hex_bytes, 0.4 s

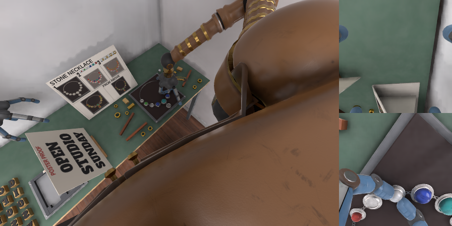R -5 781 515, 0 100 0, -80 0 -60, 14, tips 0 -16 162, 135 0 166, 0 17 162, -135 0 166. L -759 643 239, 15 98 14, -99 13 10, 190, tips 0 105 179, 105 0 179, 0 -105 179, -105 0 179. Base. Camera 811, 0 92 40, 100 0 0

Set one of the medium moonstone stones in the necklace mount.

801800806800800800E638007D58048008008007FF8377FF80480080D800800800800800800070800800800800800800800800800800800800800800800
